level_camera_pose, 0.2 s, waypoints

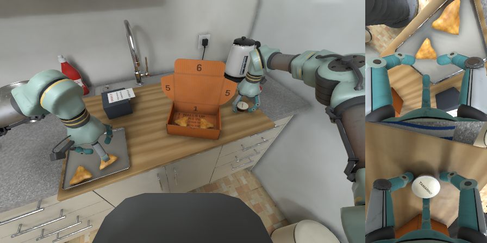R 289 480 543, 0 100 0, 2 0 -100, 63, tips 0 -39 147, 35 20 147, -35 20 147. L -269 428 263, 0 100 0, -98 0 -21, 48, tips 0 32 133, 28 -16 133, -28 -16 133. Base. Head 0 47. Camera 527, 0 73 68, 100 0 0
R572620386500600500502500400063t500500500i500500500m500500500 L433607316500600500402500479048t500500500i500500500m500500500 B500500500 E500500

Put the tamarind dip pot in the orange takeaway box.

R572620386500600500502500400048t500509500i494496500m507496500 L433607316500600500402500479047t500499500i499501500 E499500
